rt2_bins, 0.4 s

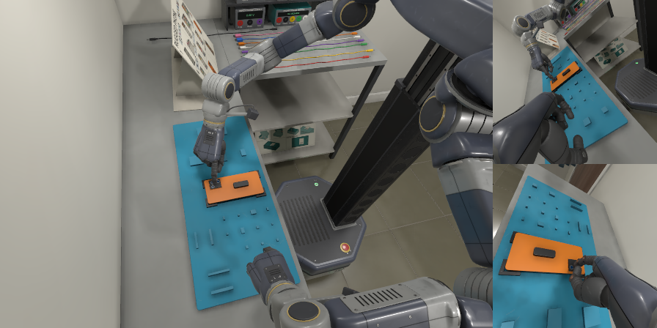R 492 -25 841, -7 -11 -99, 49 86 -14, 0, tips 33 78 94, 29 109 121, 5 40 64, -10 37 59, -22 38 55. L 436 343 893, 0 0 -100, -1 100 0, 18, tips 17 -24 107, 17 -70 108, 6 -43 74, -10 -40 66, -22 -39 59. Base. Camera 553 447 1518, -18 -55 -82, -97 24 5

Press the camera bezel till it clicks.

0 127 128 155 128 128 128 255 128 128 128 128 130 127 128 128 128 128 128 128 128 128 128 128 128 128 128 128 128 207 128 128 128 128 128 128 128 128 128 128 128 128 128 128 128 128 128 128
